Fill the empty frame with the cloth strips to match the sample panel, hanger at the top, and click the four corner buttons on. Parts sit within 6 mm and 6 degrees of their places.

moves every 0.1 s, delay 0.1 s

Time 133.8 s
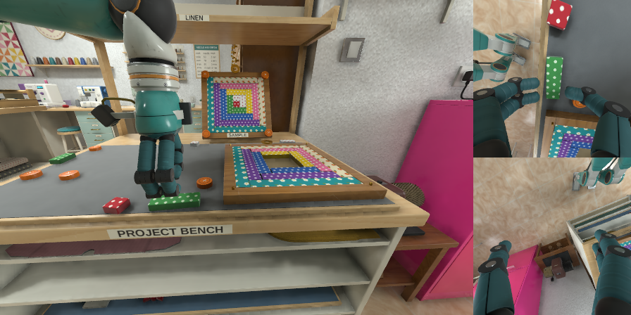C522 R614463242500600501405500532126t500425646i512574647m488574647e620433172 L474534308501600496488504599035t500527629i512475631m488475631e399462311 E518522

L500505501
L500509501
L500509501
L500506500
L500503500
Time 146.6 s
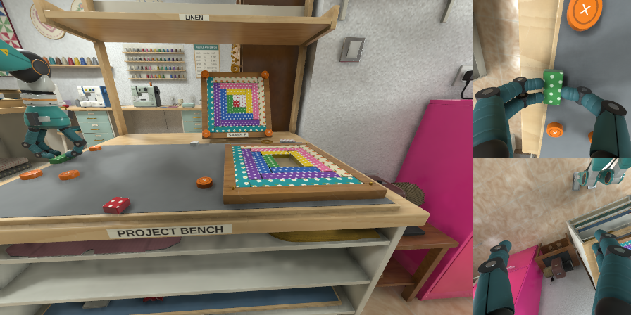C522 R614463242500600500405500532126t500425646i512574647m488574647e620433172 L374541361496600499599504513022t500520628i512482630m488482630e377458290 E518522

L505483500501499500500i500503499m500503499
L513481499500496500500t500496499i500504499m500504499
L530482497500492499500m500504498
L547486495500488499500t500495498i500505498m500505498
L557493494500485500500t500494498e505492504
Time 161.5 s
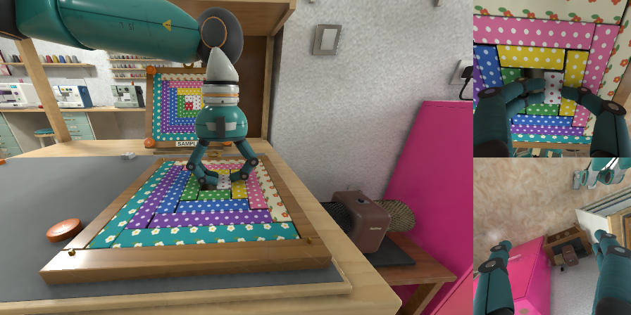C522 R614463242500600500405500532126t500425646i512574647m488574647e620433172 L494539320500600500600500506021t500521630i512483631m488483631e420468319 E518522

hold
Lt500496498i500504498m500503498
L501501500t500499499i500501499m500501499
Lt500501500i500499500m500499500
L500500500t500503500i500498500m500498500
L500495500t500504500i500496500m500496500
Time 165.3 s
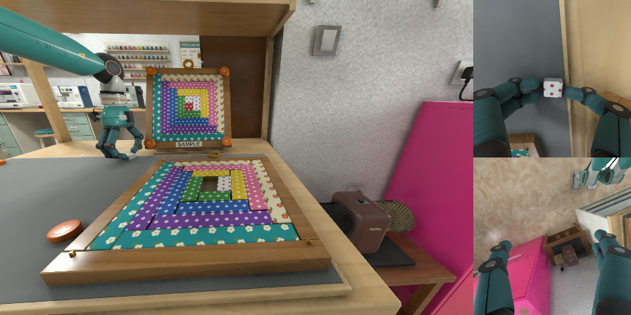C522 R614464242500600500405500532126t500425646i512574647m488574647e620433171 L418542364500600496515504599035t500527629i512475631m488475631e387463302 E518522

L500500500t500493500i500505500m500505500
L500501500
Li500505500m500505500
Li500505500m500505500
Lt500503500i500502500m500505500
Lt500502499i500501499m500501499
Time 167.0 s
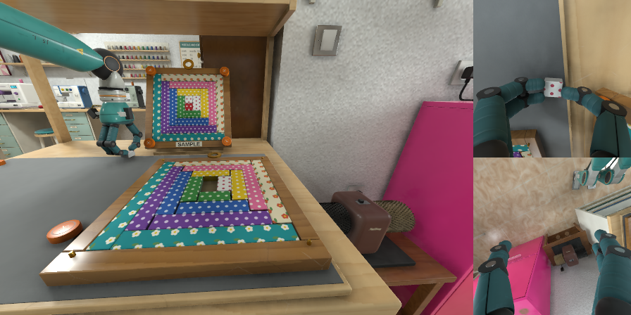C522 R614464242500600500405500532126t500425646i512574647m488574647e620433171 L419537364500600496514504599021t500521629i512482630m488482630e387461301 E518522

L526482485500498500500t500495498m500504499
L540485476501497500500t500494498i500505499e500489499
L550491471501496500500i500505498m500505498e503492502
L554497469500495500500t500494497e508498507
L555501468500496500500
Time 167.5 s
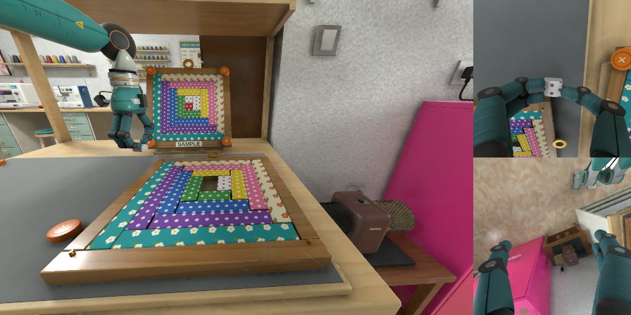C522 R614464242500600500405500532126t500425646i512574647m488574647e620433172 L441531350500600497508503600021t500520630i512482631m488482631e388457302 E518522

L556500468501496499500
L555501467500495499500
L555499467500495500500
L555500467500496500500e530507521
L553501469501496499500e535506521
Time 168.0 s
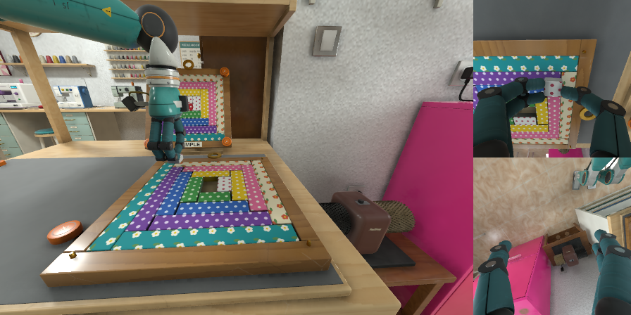C522 R614464242500600500405500532126t500425646i512574647m488574647e620433171 L471531332500600499500501600021t500520630i512482631m488482631e401461311 E518522

L543504474500496500500
L531506481500497500500
L518506489
L508504495
L503502498
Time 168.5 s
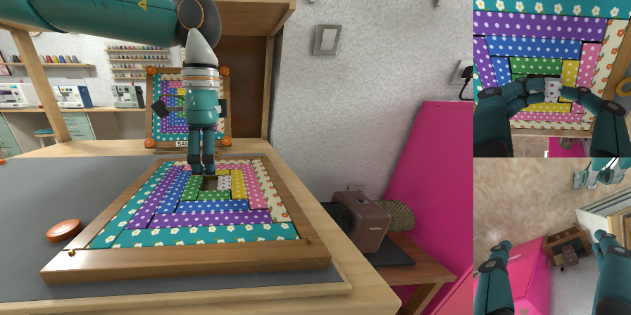C522 R614463242500600500405500532126t500425646i512574647m488574647e620433172 L486533323500600500496500600021t500521630i512482631m488482631e413464317 E518522

hold
hold
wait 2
L500504501
L500507501
L500508501
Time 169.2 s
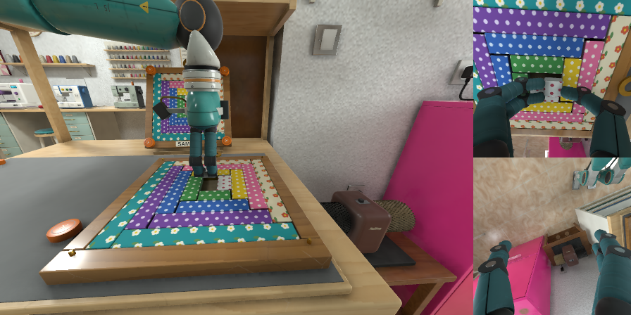C522 R614463242500600500405500532126t500425646i512574647m488574647e620433172 L487535323500600499496501600021t500521630i512482631m488482631e413465317 E518522

L500507501
L500507501
L500506501
L500505501
L500503501
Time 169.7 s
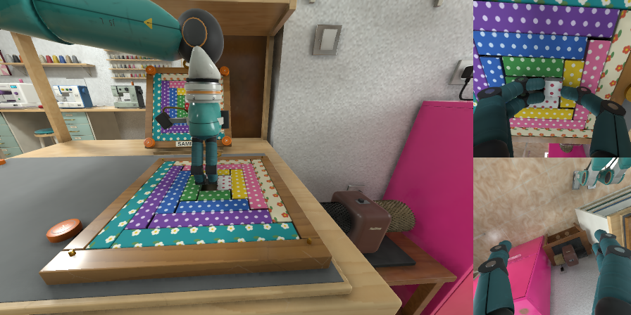C522 R614463242500600500405500532126t500425646i512574647m488574647e620433172 L487538323500600499496501600021t500521630i512482631m488482631e413467317 E518522

L500501501
hold
hold
L500501501t500497498i500503499m500503499
Lt500500499i500501500m500501500
Lt500502500i500499500m500498500
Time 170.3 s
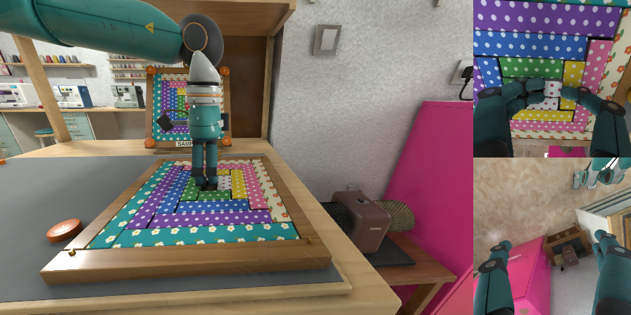C522 R614463242500600500405500532126t500425646i512574647m488574647e620433172 L487539323500600499496501600021t500521630i512482631m488482631e413467317 E518522

Lt500503500i500497500m500497500
L500496500t500505500i500495500m500495500
L499490500t500507501i500493500m500494500
L495488499t500504500m500495500
L489489498
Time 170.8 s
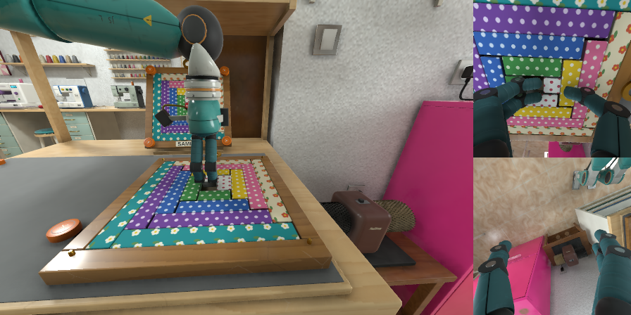C522 R614463242500600500405500532126t500425646i512574647m488574647e620433172 L486535323500600500496500600034t500527630i512476631m488476631e412465317 E518522

L475493495500502500500i500499500
L460498492499504500500t500499500
L451500491499504500500
L449500491499504500500e458483470
L448500490499505500500
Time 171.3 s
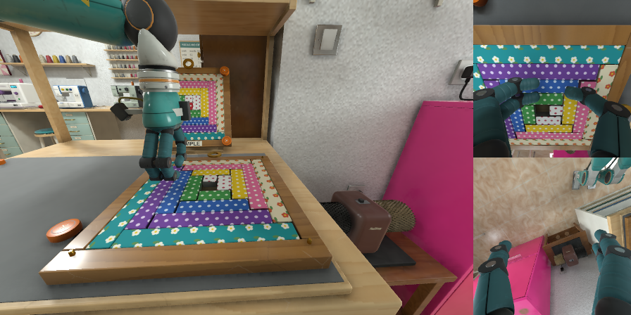C522 R614463242500600501405500532126t500425646i512574647m488574647e620433171 L464534320500600499502501600034t500526629i512475631m488475631e393459306 E518522

L447500490498505500500
L446501489498505500500
L447500490499504501500
L448499490499504501500
L449500490499505500500
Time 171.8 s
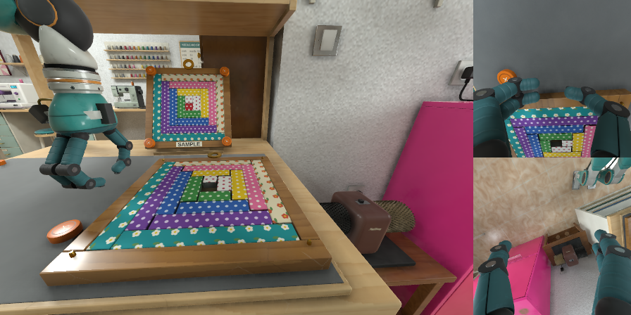C522 R614464242500600500405500532126t500425646i512574647m488574647e620433171 L432534314500600497512503599034t500526629i512475631m488475631e374448283 E518522

L458500492499504500500
L469500494499503501500
L482500497
L492500499
L496500500
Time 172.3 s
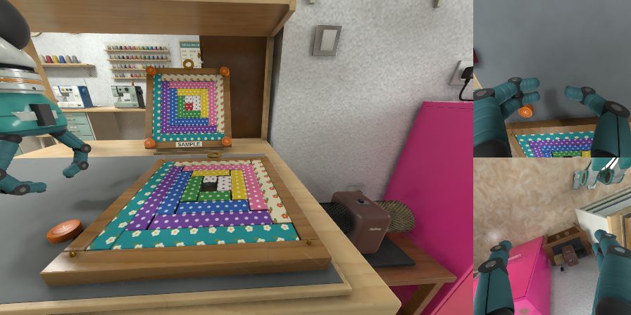C522 R614464242500600500405500532126t500425646i512574647m488574647e620433171 L420534312500600496516504599034t500526629i512475631m488475631e370441272 E518522

hold
hold
hold
B496500500
B485501500
B470502500
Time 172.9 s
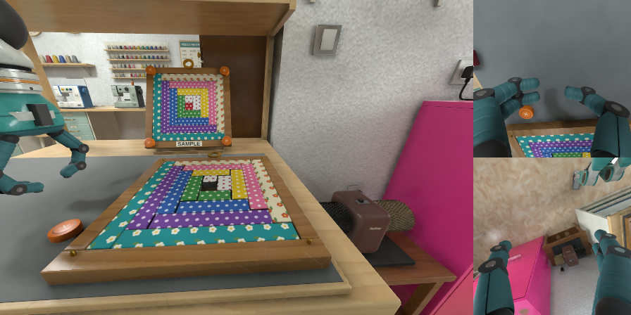C522 R614464242500600500405500532126t500425646i512574647m488574647e620433171 L420534312499600495515505599034t500526629i512475631m488475631e370441271 E518522

B456502500
L499498496 B447502500
B444502500
B447502500
B456502500
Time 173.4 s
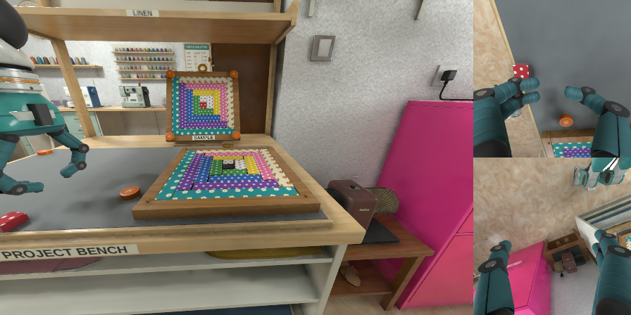C521 R614464242500600501405500532126t500425646i512574647m488574647e620433172 L420534312499600496515504599034t500526629i512475631m488475631e370441272 E518522

B468501501
B482501501
hold
hold
hold
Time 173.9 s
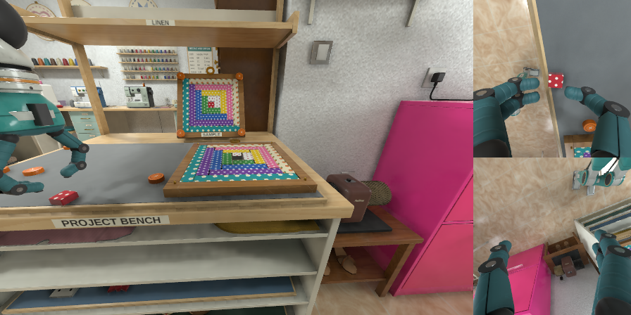C522 R614464242500600501405500532126t500425646i512574647m488574647e620433171 L420534312499600496515504599034t500526629i512475631m488475631e370441271 E518522

hold
hold
hold
hold
L500505501
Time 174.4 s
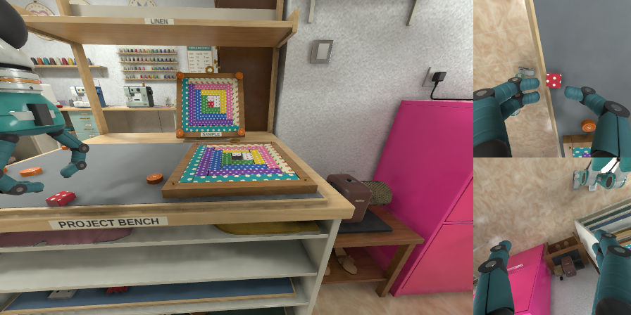C522 R614464242500600500405500532126t500425646i512574647m488574647e620433171 L420534312499600496515504599034t500526629i512475631m488475631e370441271 E518522

L500509501
L500509500
L500506500
L500503500
hold
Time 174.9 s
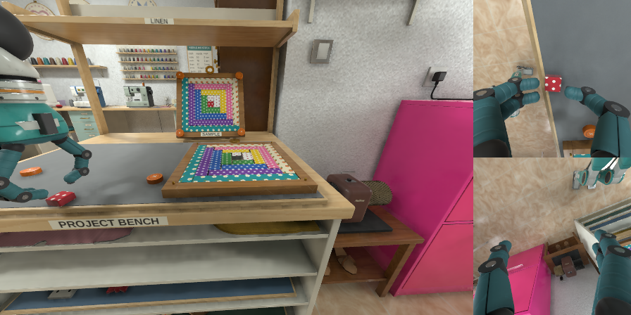C522 R614464242500600500405500532126t500425646i512574647m488574647e620433171 L420538312499600496515504599034t500526629i512475631m488475631e370442273 E518522

hold
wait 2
L500506500
L500511500500500499500
L500510500
L500506501
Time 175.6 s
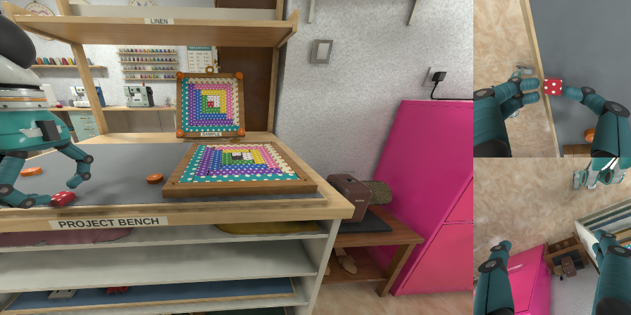C522 R614464242500600500405500532126t500425646i512574647m488574647e620433171 L420541312500600496515504599034t500526629i512475631m488475631e371443275 E518522

hold
L500501500
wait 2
Lt500496500i500504500m500505500
L500501499t500495500i500505500
Li500505500m500505500
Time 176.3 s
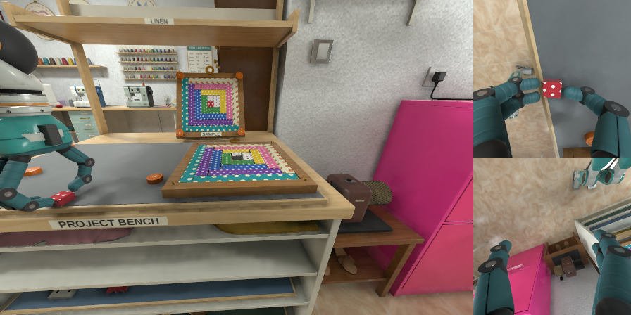C522 R614464242500600500405500532126t500425646i512574647m488574647e620433171 L420542312500600496515504599029t500523629i512477631m488478631e371444275 E518522

Lt500497500i500505500m500505500
Lt500498500i500505500m500505500
Lt500502500i500501500m500501500
L500500501t500500499i500501499m500501499
Lt500498498i500502498m500502498
Lt500496498i500503498m500503498
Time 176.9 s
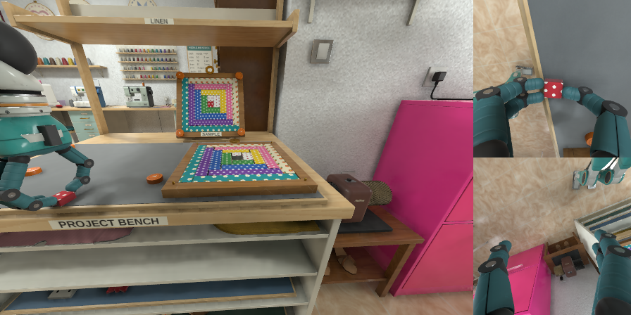C522 R614464242500600500405500532126t500425646i512574647m488574647e620433171 L420542312500600496515504599024t500522629i512481630m488481631e371444275 E518522

Lt500494498i500504499m500505499
Lt500497499i500502500m500503499
Li500502500
L500500500
L500496500
L501490500
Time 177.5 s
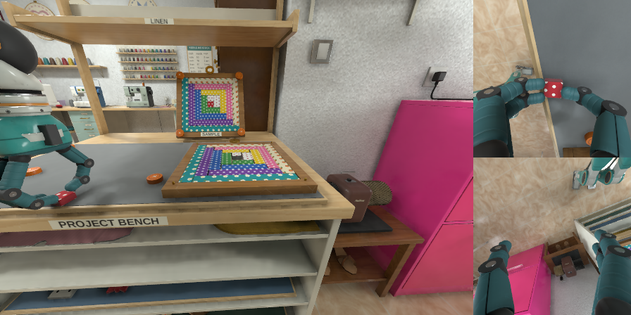C522 R614464242500600500405500532126t500425646i512574647m488574647e620433171 L420542312500600496515504599022t500521629i512482630m488483630e371443275 E518522

L504484502t500496499i500503500m500503500
L511480506i500503499m500503499
L526481514500498500500t500495498i500504499m500504499
L541486522500497500500t500494498i500505498m500505498
L550493527501497500500
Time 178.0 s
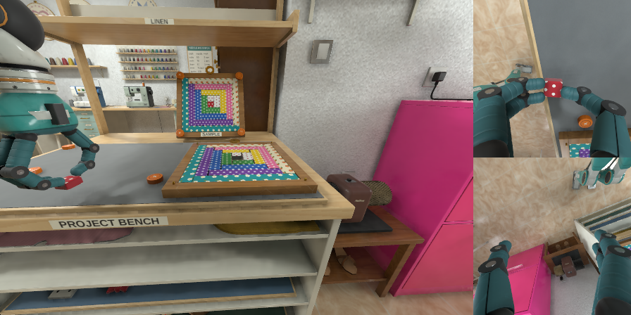C522 R614464242500600500405500532126t500425646i512574647m488574647e620433171 L431532318500600496513504599021t500521629i512483631m488483631e373446281 E518522

L553498528501496500500
L555500528501496500500e534526548
L555500528501496500500e540521545
L554500528501496500500e543518540
L554501528501496500500
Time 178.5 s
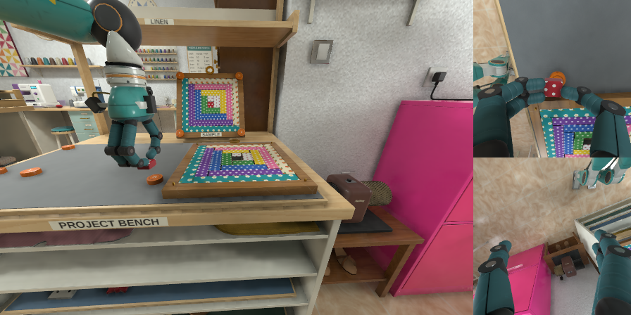C522 R614464242500600500405500532126t500425646i512574647m488574647e620433171 L461532333500600497506503600021t500521630i512483631m488483631e393460306 E518522

L555500528502496500500
L554500528502496500500
L554500528502496500500
L553501527501497500500
L543504522501497500500
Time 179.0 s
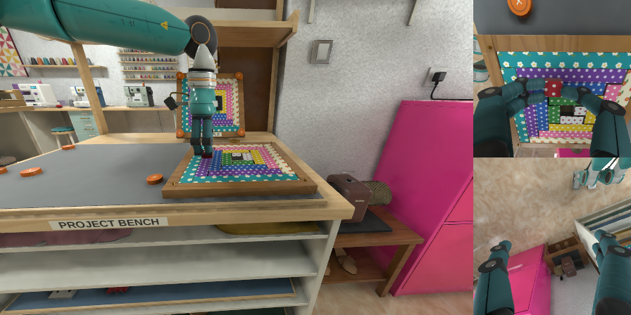C522 R614464242500600500405500532126t500425646i512574647m488574647e620433171 L489532346500600499499501600021t500521630i512483631m488483631e423468320 E518522

L531507516
L517506510
L509504505501499499500
hold
L500501500501500500500
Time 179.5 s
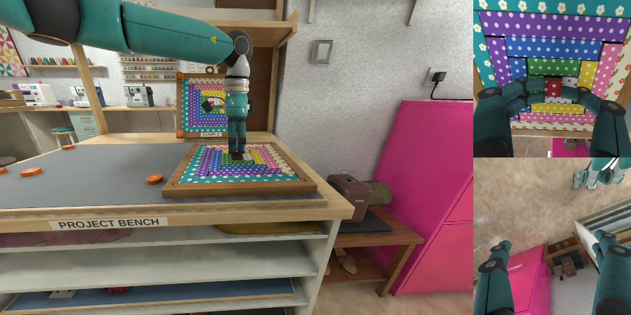C522 R614464242500600500405500532126t500425646i512574647m488574647e620433171 L501534352501600499496501600021t500521630i512483631m488483631e433470321 E518522

hold
hold
hold
L501502500
L501505500
L500508500
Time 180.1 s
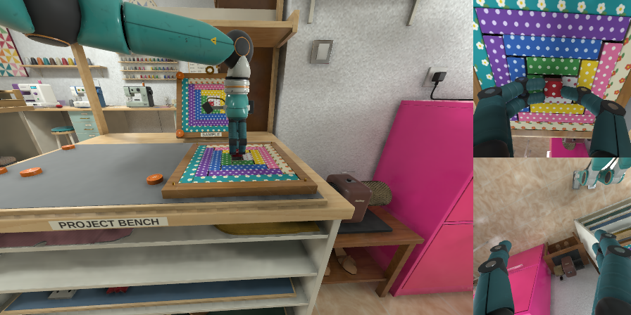C522 R614464242500600500405500532126t500425646i512574647m488574647e620433171 L501535353500600500496500600021t500521630i512483631m488483631e433470321 E518522

L500508500
L500507500
L500506500
L500504500
L500503500
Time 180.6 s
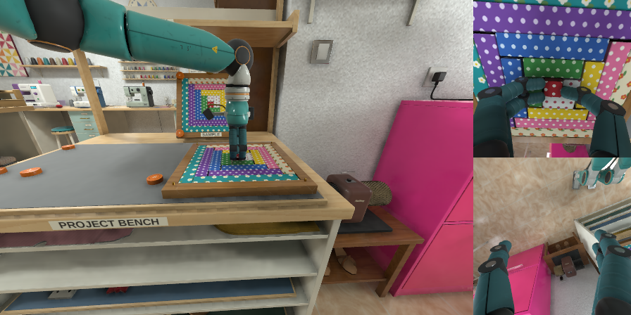C522 R614464242500600500405500532126t500425646i512574647m488574647e620433171 L501539353500600500496500600021t500521630i512483631m488483631e434472321 E518522

hold
hold
hold
L500501500t500497498i500502499m500502499
Lt500500499i500501500m500501500
Lt500502500i500498500m500498500
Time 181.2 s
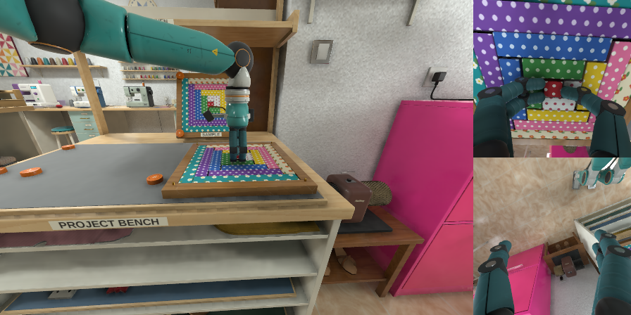C522 R614464242500600500405500532126t500425646i512574647m488574647e620433171 L501539353500600500496500600021t500521630i512483631m488483631e434472321 E518522

L500500500t500503500i500497500m500497500
L500495500t500505500i500495500m500495500
L499490500t500509500i500491500m500491500
L495489499500502500500t500506500
L487490498500505500500t500503500
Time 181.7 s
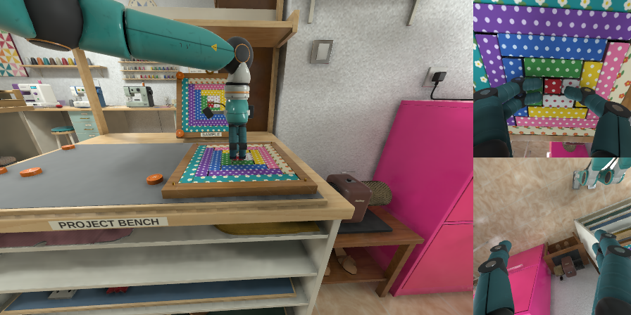C522 R614464242500600500405500532126t500425646i512574647m488574647e620433171 L500536352500600500497500600036t500529630i512475631m488475631e433471321 E518522

L471494497500510500500
L455498496499516500500
L446500494499519500500e452490487
L441500494499521500500
L441500493499521500500
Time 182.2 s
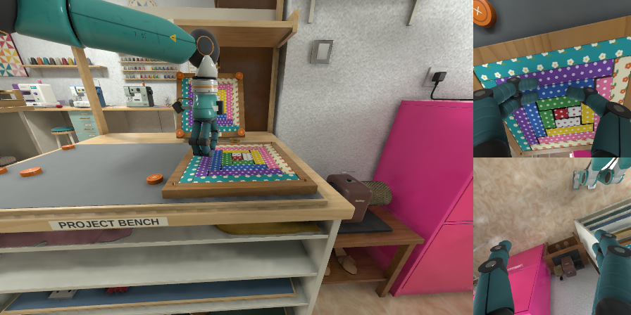C522 R614464242500600501405500532126t500425646i512574647m488574647e620433171 L476535350500600500527500596039t500529630i512473631m488473631e410466316 E518522

L441500494499521500500
L441500494499521501500
L439500493499521501500
L440500494499521501500
L440500494499522501500
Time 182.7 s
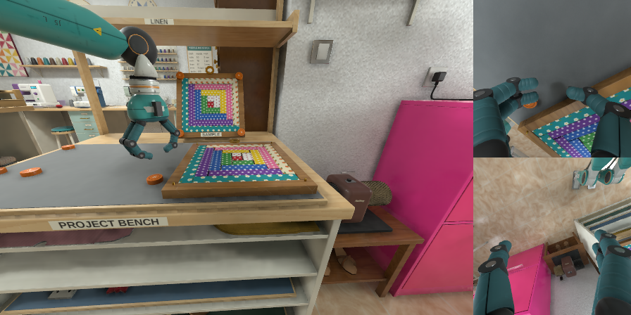C522 R614464242500600501405500532126t500425646i512574647m488574647e620433171 L440535347499600499566502575039t500529630i512473631m488473631e387460301 E518522

L441500493499522500500
L441500493499521500500
L440500494500521501500
L440500494500522501500
L440500493499522501500
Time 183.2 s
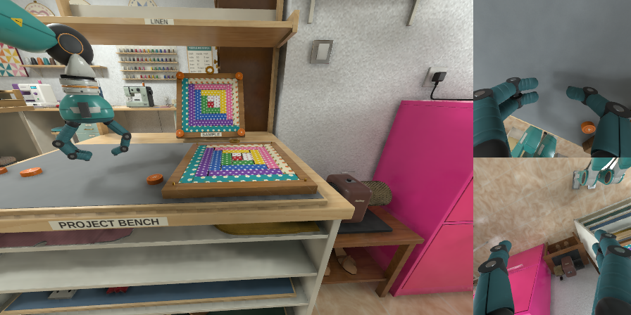C522 R614464242500600501405500532126t500425646i512574647m488574647e620433171 L407535344498600499590502543039t500529630i512473631m488473631e375451285 E518522

L439500493499521501500
L440502493500521501500
L442504494500521501500
L452506495500518501500
L466507496500513500500
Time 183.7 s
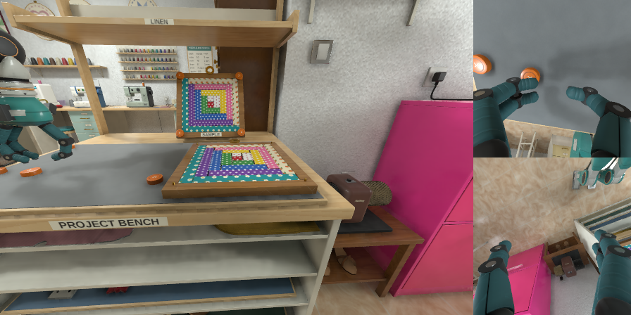C522 R614464242500600501405500532126t500425646i512574647m488574647e620433171 L377537341496600500600504509039t500529630i512473631m488473631e371445276 E518522

L480506498500508500500
L491504499500504501500
L497502500
hold
hold
hold
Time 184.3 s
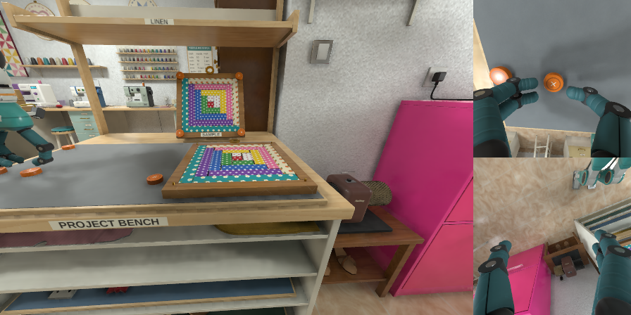C522 R614464242500600500405500532126t500425646i512574647m488574647e620433171 L373538341496600500600504503039t500529630i512473631m488473631e371445275 E518522

hold
L501507500
L501513500
L500512500500499499500
L500506500
L500502500
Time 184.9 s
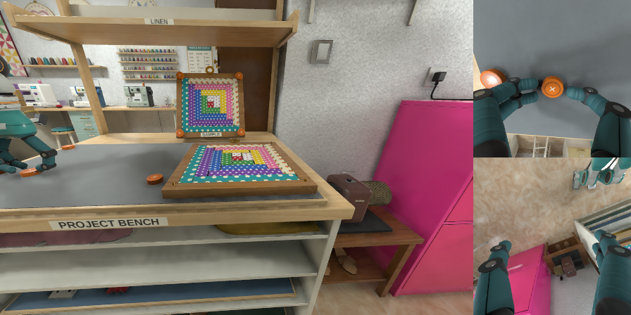C522 R614464242500600500405500532126t500425646i512574647m488574647e620433171 L373543341497600500600503504039t500529630i512473631m488473631e371446277 E518522

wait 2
L501501500t500493500i500505500m500505500
L500501500
L500501500i500505500m500505500
Li500505500m500505500
Li500505500m500505500
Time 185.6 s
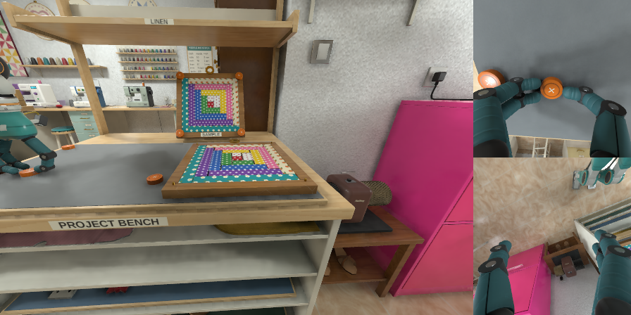C522 R614464242500600500405500532126t500425646i512574647m488574647e620433171 L373543341497600500600503504028t500522630i512478631m488478631e371447277 E518522

Lt500503500i500501500m500501500
Lt500501499i500501499m500501499
hold
Lt500496499i500504499m500504499
Lt500496499m500504499
Lt500495499i500504499
Lt500495498i500505498m500505498
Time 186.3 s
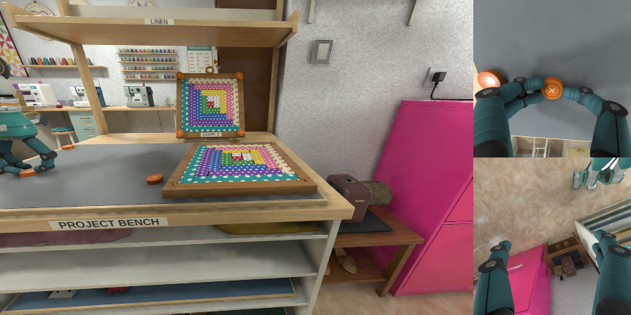C522 R614464242500600500405500532126t500425646i512574647m488574647e620433171 L373543341497600500600503504025t500523629i512481631m488481631e371447277 E518522

L500500500t500494498
L500495500
L501489500
L505484500500502500500
L513480499500504500500
L530481497500507500500
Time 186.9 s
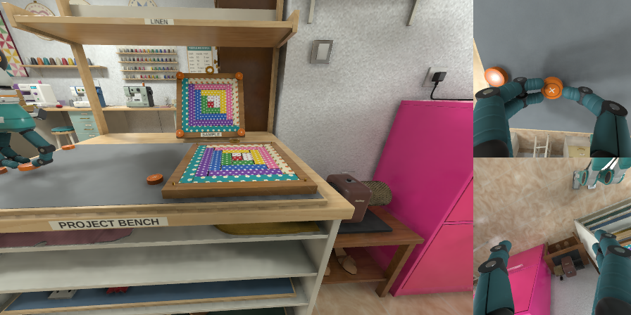C522 R614464242500600500405500532126t500425646i512574647m488574647e620433171 L376536341497600500600503501025t500523630i512481631m488481631e371444275 E518522

L546486495500511500500
L557492494500514500500
L561497494500515499500
L563500494500515499500
L563500494500515499500
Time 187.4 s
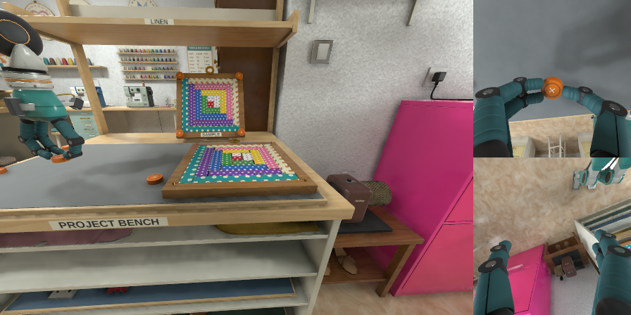C522 R614464242500600500405500532126t500425646i512574647m488574647e620433171 L406532337497600501597503476025t500523630i512481631m488481631e372445278 E518522

L564500494499516499500e510515525
L563500494499516499500
L563499494500515499500
L563501493500515499500
L563501493499516499500
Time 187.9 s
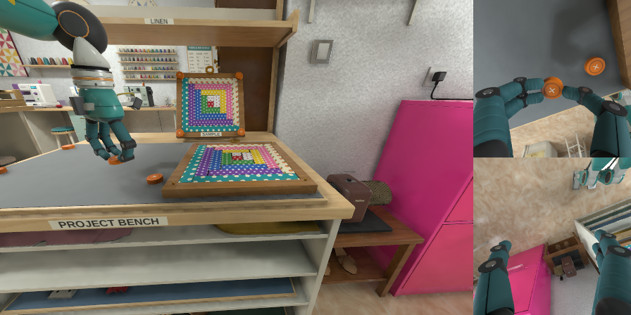C522 R614464242500600500405500532126t500425646i512574647m488574647e620433171 L441532333498600502585502448025t500523630i512481631m488481631e381455294 E518522

L563500493499516499500e534519537
L564500493500515499500
L563500494500515499500
L563500494500515499500
L563500494500516500500
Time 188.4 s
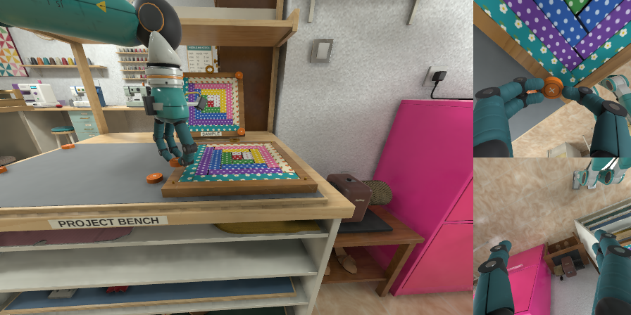C522 R614463242500600500405500532126t500425646i512574647m488574647e620433172 L480532328500600501564501423025t500523630i512481631m488481631e403465313 E518522

L563500493500516500500e557510524
L563500493500515499500e557507518
L563500493500515499500
L562500493500516499500
L562500493500516499500
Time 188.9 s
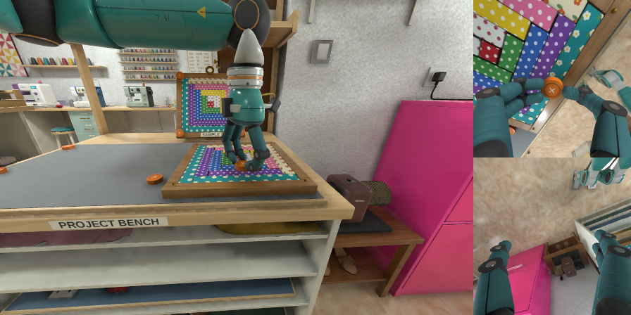C522 R614464242500600500405500532126t500425646i512574647m488574647e620433171 L511532324500600501541500409025t500523630i512481631m488481631e436471322 E518522

L561500494500515500500
L549503495500512500500
L535505496500509499500
L521505498500505499500
L510504499500502499500
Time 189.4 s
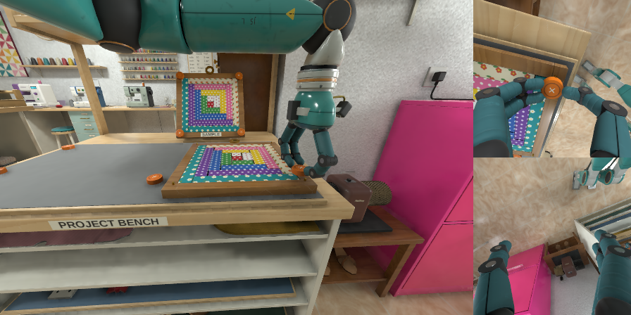C522 R614464242500600500405500532126t500425646i512574647m488574647e620433171 L534534321500600500522500402025t500523630i512481631m488481631e460473320 E518522

hold
hold
hold
hold
hold
L500502500500500501500t500491495i500507497m500507497
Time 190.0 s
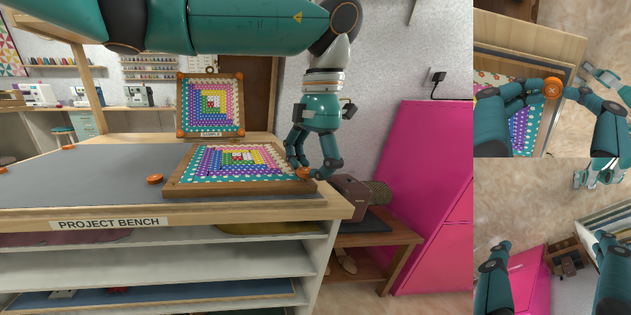C522 R614464242500600500405500532126t500425646i512574647m488574647e620433171 L535534321501600500521500402025t500523630i512481631m488481631e460473319 E518522

L501505499t500488493i500510496m500510496
L501505499
L500505500t500487493m500511496
L500504500i500511495
L500503500m500511495
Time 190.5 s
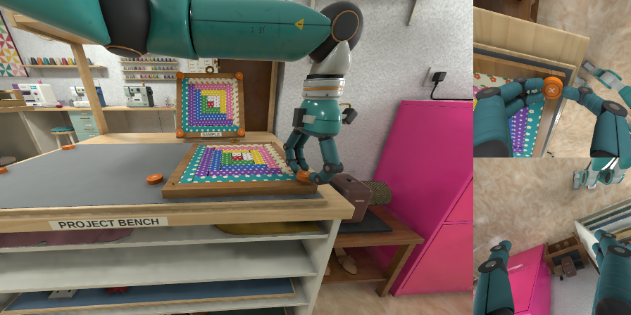C522 R614464242500600500405500532126t500425646i512574647m488574647e620433171 L536537321500600500521500402024t500522630i512481631m488481631e461474319 E518522

hold
hold
hold
L500502500
L500503500
L499504500
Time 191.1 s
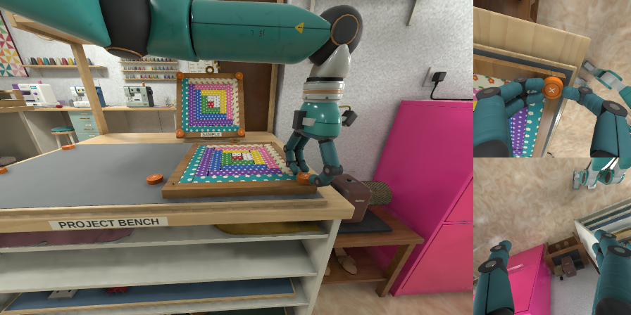C522 R614464242500600500405500532126t500425646i512574647m488574647e620433171 L536537321500600500521500402024t500522630i512481631m488481631e461475319 E518522

L499504500
L499504500
L499504500
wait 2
L499503500t500493497i500505498m500505498
L499502500t500499500i500501500m500501500
Lt500502500i500498500m500499500
L499501500t500503500i500497500m500497500
